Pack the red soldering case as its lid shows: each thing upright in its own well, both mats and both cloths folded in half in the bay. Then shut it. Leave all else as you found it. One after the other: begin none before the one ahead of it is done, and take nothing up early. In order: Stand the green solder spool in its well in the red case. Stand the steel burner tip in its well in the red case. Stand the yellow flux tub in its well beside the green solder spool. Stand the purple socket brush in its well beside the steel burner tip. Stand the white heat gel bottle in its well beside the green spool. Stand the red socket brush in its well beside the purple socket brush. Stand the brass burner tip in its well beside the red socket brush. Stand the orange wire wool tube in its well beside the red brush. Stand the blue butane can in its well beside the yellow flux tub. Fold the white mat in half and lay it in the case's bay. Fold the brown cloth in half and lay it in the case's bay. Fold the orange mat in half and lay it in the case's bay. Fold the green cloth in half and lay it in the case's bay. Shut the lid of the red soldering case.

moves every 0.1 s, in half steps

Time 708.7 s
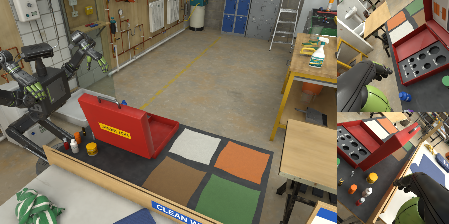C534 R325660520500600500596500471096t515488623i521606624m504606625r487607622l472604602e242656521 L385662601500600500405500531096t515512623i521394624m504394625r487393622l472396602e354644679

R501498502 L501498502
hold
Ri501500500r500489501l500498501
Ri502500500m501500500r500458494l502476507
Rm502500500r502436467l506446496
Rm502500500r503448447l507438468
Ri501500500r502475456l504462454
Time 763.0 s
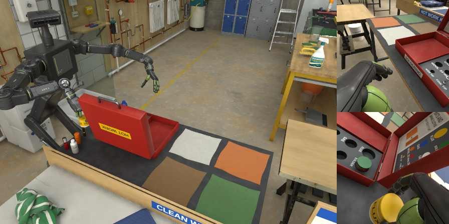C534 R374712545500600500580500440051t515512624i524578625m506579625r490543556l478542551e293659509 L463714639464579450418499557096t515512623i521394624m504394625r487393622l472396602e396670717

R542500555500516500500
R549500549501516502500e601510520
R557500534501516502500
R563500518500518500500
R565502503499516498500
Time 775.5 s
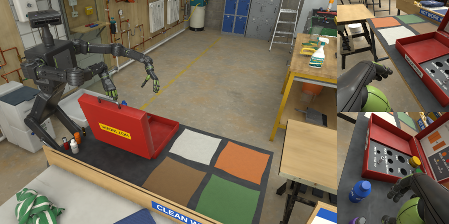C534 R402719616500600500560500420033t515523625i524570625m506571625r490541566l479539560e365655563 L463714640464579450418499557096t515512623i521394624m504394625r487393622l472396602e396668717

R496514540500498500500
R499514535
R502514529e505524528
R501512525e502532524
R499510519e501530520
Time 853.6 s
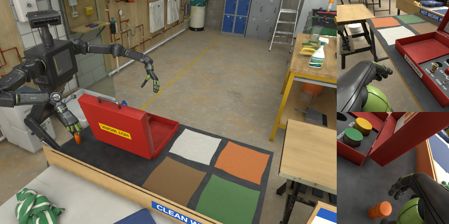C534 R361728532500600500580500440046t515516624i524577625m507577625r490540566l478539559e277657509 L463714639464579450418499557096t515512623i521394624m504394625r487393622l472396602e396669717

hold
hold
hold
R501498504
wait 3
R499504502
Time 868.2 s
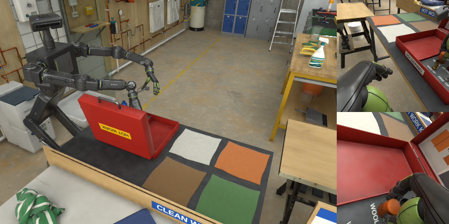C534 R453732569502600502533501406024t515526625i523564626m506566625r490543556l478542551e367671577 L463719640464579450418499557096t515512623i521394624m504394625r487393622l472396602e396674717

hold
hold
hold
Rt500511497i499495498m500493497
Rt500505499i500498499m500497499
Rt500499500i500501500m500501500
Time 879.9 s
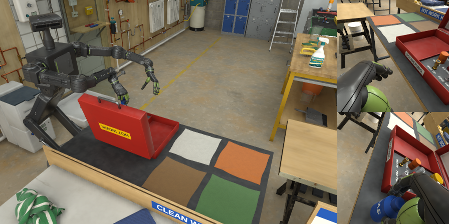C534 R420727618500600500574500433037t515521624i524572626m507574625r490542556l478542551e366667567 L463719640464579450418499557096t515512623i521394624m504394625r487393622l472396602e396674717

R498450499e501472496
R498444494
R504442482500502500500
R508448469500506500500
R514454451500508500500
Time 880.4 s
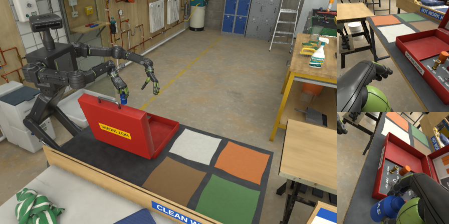C534 R421713615500600499572499431037t515521624i524572626m507574625r490542556l478542551e365660564 L463719640464579450418499557096t515512623i521394624m504394625r487393622l472396602e396674718

R517464439500510500500
R519468433500510500500
R520470435500510500500
R521476432500510500500e489486474
R520482430500510500500e486490471
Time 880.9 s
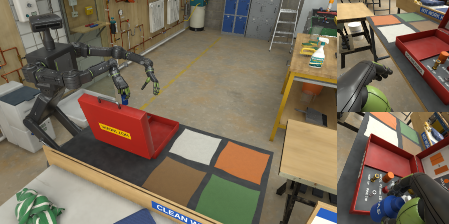C534 R426706599500600500566500425037t515521624i524572626m507574625r490542556l478542551e362656556 L463719640464579450418499557096t515512623i521394624m504394625r487393622l472396602e396674718

R520490430499510498500e486496473
R522496430499508498500e487496476
R522496428500508500500
R522496428500510500500
R522494430501508498500
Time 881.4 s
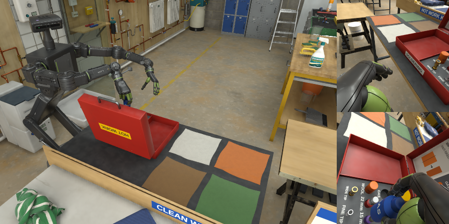C534 R434704578500600500559500419037t515521624i524572626m507574625r490542556l478542551e359655549 L463719640464579450418499557096t515512623i521394624m504394625r487393622l472396602e396674718

R522496428499508498500
R520498430500508500500
R521500432500508500500
R518504437499508498500
R514512446499506498500
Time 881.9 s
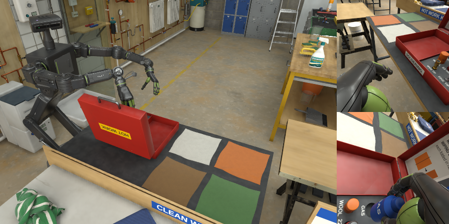C534 R440704561500600500553500415037t515521624i524572626m507574625r490542556l478542551e357656546 L463719640464579450418499557096t515512623i521394624m504394625r487393622l472396602e396674718

R508528467499504498500e502514501
R503542487e503520503
R498546499e505520505
R496544501
R496536501
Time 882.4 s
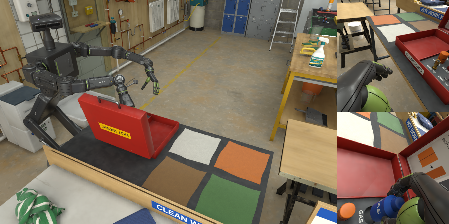C534 R442714555500600500551500414037t515521624i524572626m507574625r490542556l478542551e357661546 L463719640464579450418499557096t515512623i521394624m504394625r487393622l472396602e396674718

R498530499
R498526499
R496522501
R496514501
R498508499
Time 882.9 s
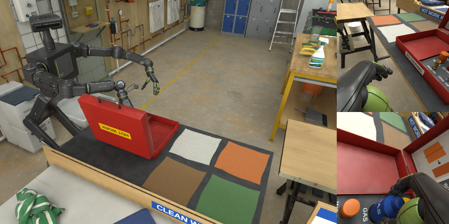C534 R442723555501600500551500414037t515521624i524572626m507574625r490542556l478542551e357665546 L463719640464579450418499557096t515512623i521394624m504394625r487393622l472396602e396674718

R498504499
hold
hold
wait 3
R496500499502500499500
hold
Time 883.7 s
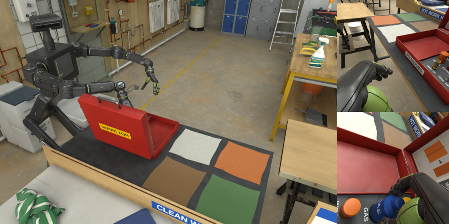C534 R442724555501600501551500414037t515521624i524572626m507574625r490542556l478542551e357666546 L463719640464579450418499557096t515512623i521394624m504394625r487393622l472396602e396674718

R496500499501500498500
R498500499
R498500499
hold
Rt502514498i499492498r499501499
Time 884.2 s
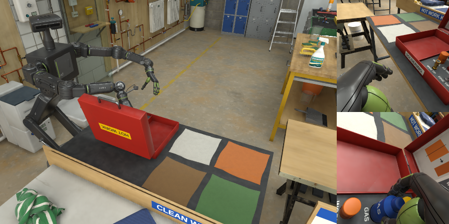C534 R442725555502600501551500414037t515521624i524572626m507574625r490542556l478542551e356666546 L463719640464579450418499557096t515512623i521394624m504394625r487393622l472396602e396674718

hold
hold
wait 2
R498498499
R498500499
R496502499
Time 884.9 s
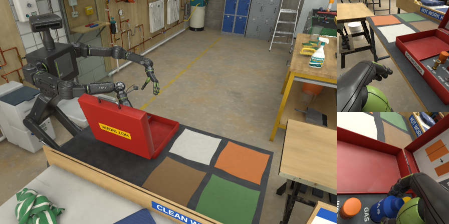C534 R442725555502600501551500414037t516520625i524572625m507573625r489543556l478542551e357666546 L463719640464579450418499557096t515512623i521394624m504394625r487393622l472396602e396674718

R496502499
R498504499
R498504499
R496504499
R496504499
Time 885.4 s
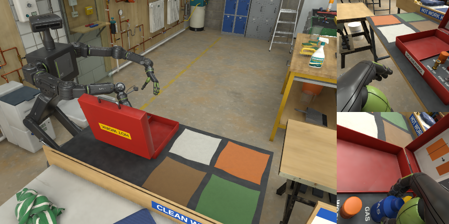C534 R442727555502600501551500414037t516520625i524572625m507573625r489543556l478542551e356667546 L463719640464579450418499557096t515512623i521394624m504394625r487393622l472396602e396674718

Rt501516497
R498500501
R498498501
hold
hold
R498500499
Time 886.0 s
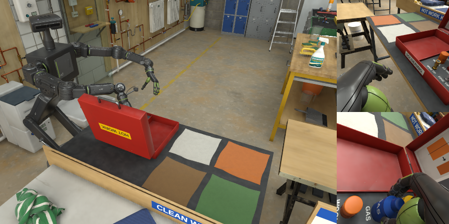C534 R442727555502600501551500414037t516520625i524572625m507573625r489543556l478542551e356668546 L463719640464579450418499557096t515512623i521394624m504394625r487393622l472396602e396674718

R498504499
R498508501
R498508501
R498506499
R496506499
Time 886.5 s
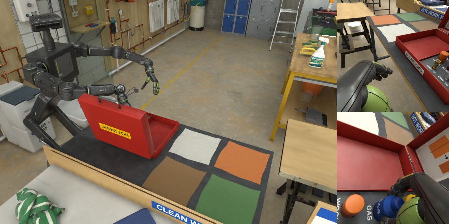C534 R442730555502600501551500414037t516520625i524572625m507573625r489543556l478542551e357669546 L463719640464579450418499557096t515512623i521394624m504394625r487393622l472396602e396674718

R496506501
R498506501
R498504499
R496504499
hold
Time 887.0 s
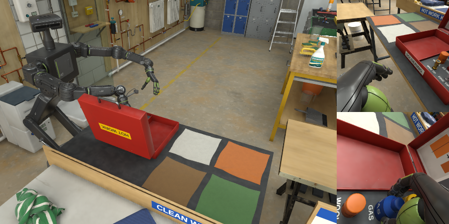C534 R442731555502600501551500414037t516520625i524572625m507573625r489543556l478542551e357670546 L463719640464579450418499557096t515512623i521394624m504394625r487393622l472396602e396674718

hold
Rt500512498i499495499m500495499
Rt500504500i500498500m500498500
Rt500499500i500501500m500501500
Rt500497500i500503500m500503500
Rt500495500i500505500m500505500
Rt500493500i500509500m500508500r500498504l501498503
Rt500495500i500506500m500505500r500499504l500499503
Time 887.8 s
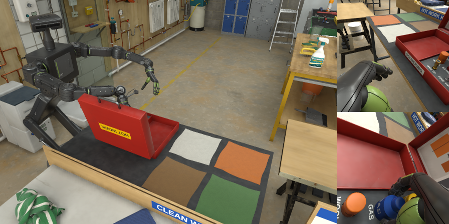C534 R442732555502600501551500414048t516515625i524577626m507578625r489542556l478542552e357670546 L463719640464579450418499557096t515512623i521394624m504394625r487393622l472396602e396674718

Rr500498507l500499504
Rt499500500
Rr500500504l501498504
Rr500500502
Rr500500502l501499503
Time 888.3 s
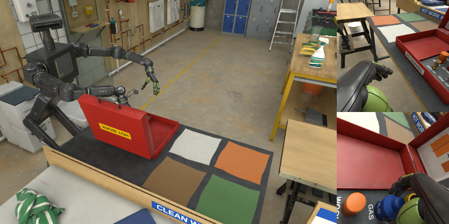C534 R442732555502600501551500414054t515512625i524581625m507581625r490541564l478539558e357670546 L463719640464579450418499557096t515512623i521394624m504394625r487393622l472396602e396674718

Rr500500502
Rr500500502
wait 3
R498492501
R498484501
R498476499
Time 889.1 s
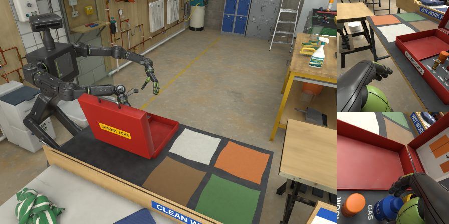C534 R442730555502600501551500414054t515512625i524581625m507581625r490541566l478539559e357670546 L463719640464579450418499557096t515512623i521394624m504394625r487393622l472396602e396674718

R498472499
R498468499
R498464499e502480501
R498460499e500478500
R498460499e502480501
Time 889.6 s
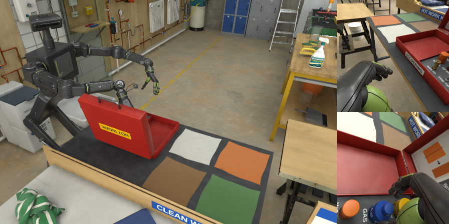C534 R442722555502600501551500414054t515512625i524581625m507581625r490541566l478539559e356665545 L463719640464579450418499557096t515512623i521394624m504394625r487393622l472396602e396674718

R496464499e502482499
R498466499
R496480499
hold
hold
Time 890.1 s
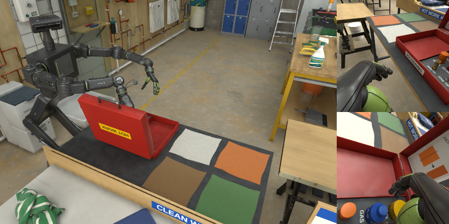C534 R442716555502600501551500414054t515512625i524581625m507581625r490541566l478539559e356661545 L463719640464579450418499557096t515512623i521394624m504394625r487393622l472396602e396675718

hold
hold
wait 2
Li501500500r500508501l500501501
Li502500500m501500500r500538496l502520507
Lm502500500r502563471l505552498
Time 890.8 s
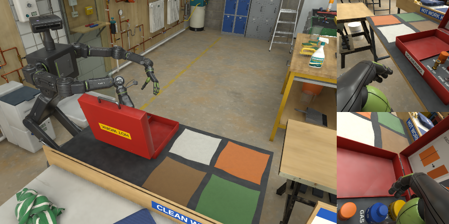C534 R442716555502600501551500414054t515512625i524581625m507581625r490541566l478539559e356662545 L463719640464579450418499557096t515512623i522395624m504394625r487398622l472397603e396675718

Li502500500r502554450l507563471
Lr503528451l505542452
Lr501505472
Ll501500484
Lr500500497l501500498
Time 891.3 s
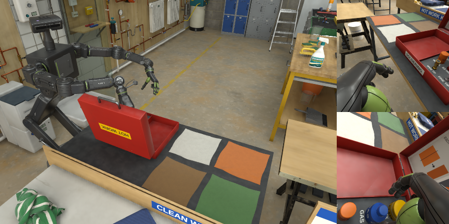C534 R442716555502600501551500414054t515512625i524581625m507581625r490541566l478539559e356662545 L463719640464579450418499557096t515512623i524395624m506394625r490460568l479461562e396675718

R494490502t500499500i500501500m500501500e501490502 L492494500502498499500t500489501i500515501m500512500l500500497e500488500
R489478505 L480490501505498496500t500488501r500500499
R482468509 L469484502509498494500t500487501i500513500m500512500
R473464514500498500500 L464482504512498492500t500488500i500510500m500512500
R466462520501492498500 L458474505512496491500t500488500i500505500m500512500
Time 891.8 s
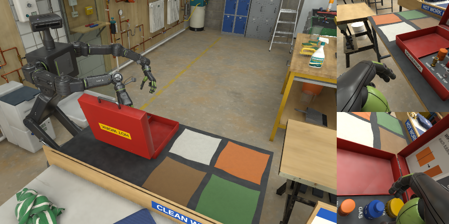C534 R438710557502600501552500414055t515512625i524582625m507582625r490541566l478539559e355658542 L458717640468583454417498555072t515497624i524412625m506409625r490460566l478461559e394670724

R456474522501484498500 L452474507514496490500t500495500i500505500m500505500
R449488526502478499500 L446472506516496489500t500496500i500503500m500504500
R446494529502474499500e470494465 L441470504518494489500t500495500i500503500m500503500r500500499
R442496530501472498500e465494462 L436470501520494488500t500498500i500501500m500502500r500499500
R440496531501470498500e463498462 L431472498520494488500t500494500i500504500m500503500r500500499
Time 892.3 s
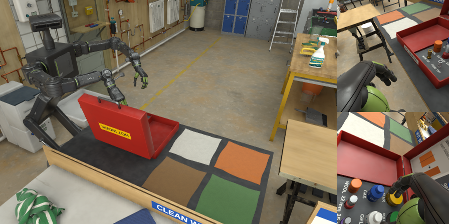C534 R425707565504600502568499427055t515512625i524582625m507582625r490541566l478539559e346656532 L443710643479592466414499551055t515488624i524418625m506418625r490460566l478461559e389659735

R440498531502470499500e464498466 L427476491518492489500t500501500i500500499m501500500r500500501
R440500531502470499500 L427484483518492489500i500499500
R442496532502470499500 L432486477516492489500i500498500m500499500e508474483
R444496532501470498500 L436490472514490492500e515478473
R446498529501472498500 L440496469512492492500e520488466
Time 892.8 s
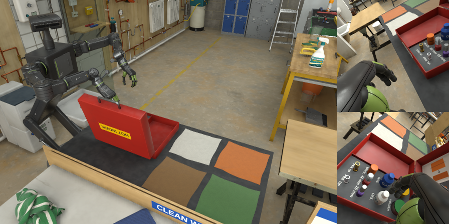C534 R409706574505600505586498449055t515512625i524582625m507582625r490541566l478539559e336655524 L424706639491598480410501544056t515488624i524418625m506418625r490460567l478461559e389652734

R445500527502474499500 L442500470511492495500r500500499e521488461
R451498526502476499500 L449498472509492495500
R457496524502478499500 L454496477507494496500
R463498523502482499500 L462496481507496496500
R468498519502484499500 L467498484505496496500
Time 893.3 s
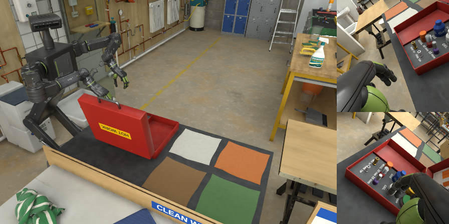C534 R397707580505600507595498469055t515512625i524582625m507582625r490541566l478539559e330656519 L412706632497599488408502538056t515489624i524418625m506418625r490460566l478461559e394650724

R475498513500488500500 L471498485505496496500
R480498512500490500500 L478498489
R486498508 L486498493502498499500
R493498504502498499500 L491500498502500499500
hold
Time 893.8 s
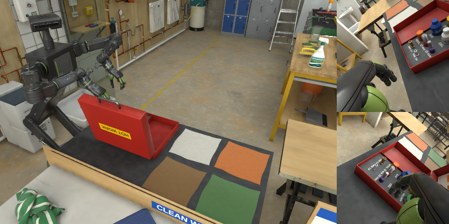C534 R392707583504600508597498476055t515512625i524582625m507582625r490541566l478539559e327657518 L407706630500600491407503536056t515489624i524418625m506418625r490460566l478461559e396649719

L499498502
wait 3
R499496502
L498498501
R499498502
hold
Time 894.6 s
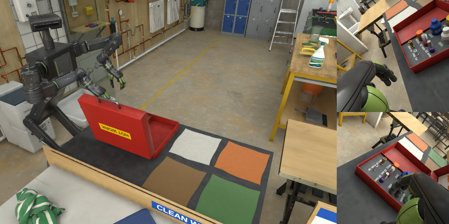C534 R393706583504600508597498476055t515512625i524582625m507582625r490541566l478539559e327657518 L407706630499600491407503536056t515489624i524418625m506418625r490460566l478461559e396649719

hold
B500501500
B500508496
B501520490
B502534483
R504496514 B502545478
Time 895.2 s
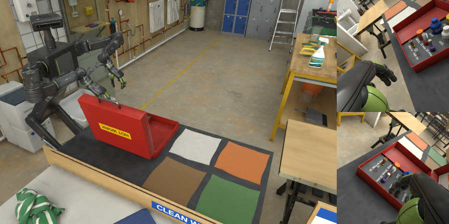C534 R393707587505600509596498474055t515512625i524582625m507582625r490541566l478539559e327657525 L409706633500600492408503539056t515489624i524418625m506418625r490460566l478461559e401649724

B502552474
B503555473
B503552474
R496500493500500500500 B503546477
B502536482
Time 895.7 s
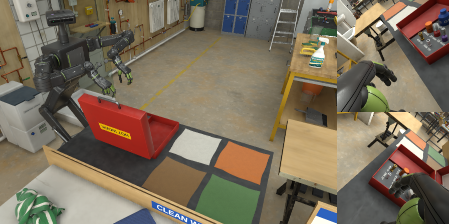C534 R399706606505600507593498464055t515512625i524582625m507582625r490541566l478539559e325657549 L419706650498600491412503548056t515489624i524418625m506418625r490460566l478461559e419649739

B501523488
B500510495
B500504496
B501506491
B502511483
